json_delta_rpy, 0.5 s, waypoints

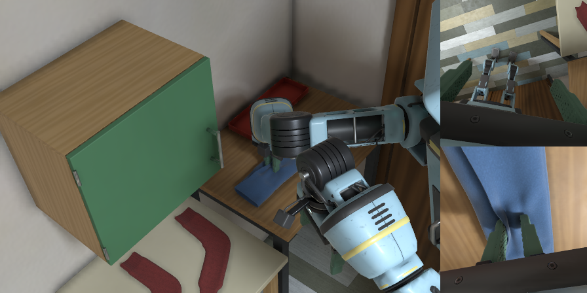R 295 -581 41, -1 -1 -100, -45 89 0, 20. L 431 -31 414, -1 0 -100, 0 -100 0, 110. Base. Camera 747 514 1266, -19 -70 -69, -94 34 -8

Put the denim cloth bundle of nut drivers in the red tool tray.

{"right": {"position": {"x": 3.0, "y": -3.5, "z": 23.3}, "rotation": {"roll": -0.3, "pitch": -0.4, "yaw": 0.0}, "grip": 0.34}, "left": {"position": {"x": -0.1, "y": 0.2, "z": 0.1}}, "base": {"forward": -0.2, "left": 0.1, "turn_left": 0.0}}
